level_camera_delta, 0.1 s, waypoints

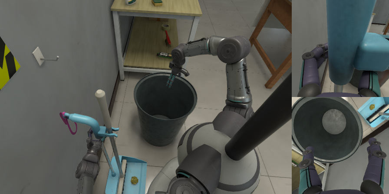R 164 603 627, 0 100 0, -67 0 -74, 83, tips 0 -50 96, 8 49 97, -8 49 97. L -178 636 360, 7 0 100, 100 0 -7, 24, tips 0 18 96, 8 -18 97, -8 -18 97. Camera 1333, 2 76 65, 100 -3 0

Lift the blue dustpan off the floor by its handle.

R500500500 L501500510500500499493t500496500i500504500m500504500
